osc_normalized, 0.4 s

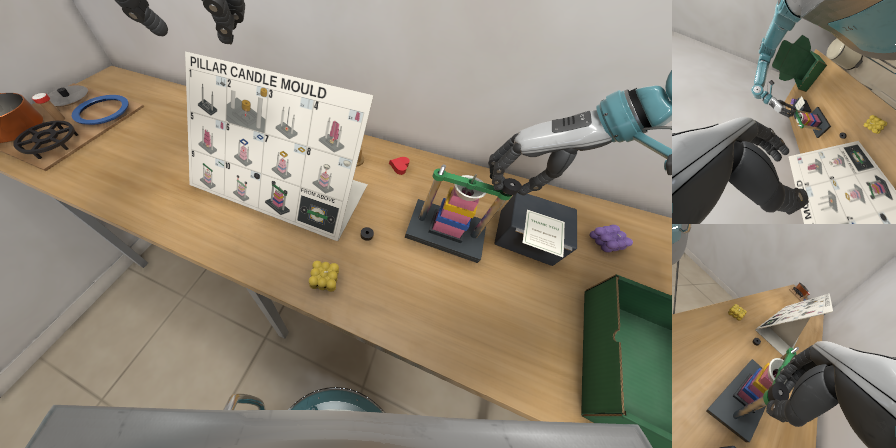R 479 -292 180, 0 0 -100, 40 92 0, 22, tips 15 29 124, 22 67 125, 5 65 125. L 451 152 419, 46 -3 -89, 7 100 0, 54, tips 15 -12 124, 21 -81 125, 4 -82 125. Base. Head 2 54. Camera 145 2 520, 58 2 -81, 3 -100 0

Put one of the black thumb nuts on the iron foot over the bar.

[-0.002, -0.004, -0.001, -0.009, 0.003, -0.009, 0.47, -0.014, -0.126, 0.038, 0.006, 0.080, 0.019, -0.002, 0.051, 0.016, 0.000, 0.000, 0.000, 0.000, 0.000, 0.000, -0.12, 0.000, 0.000, 0.000, 0.000, 0.000, 0.000, 0.000, 0.000, 0.000, 0.000, 0.000, 0.000, 0.000, 0.000]
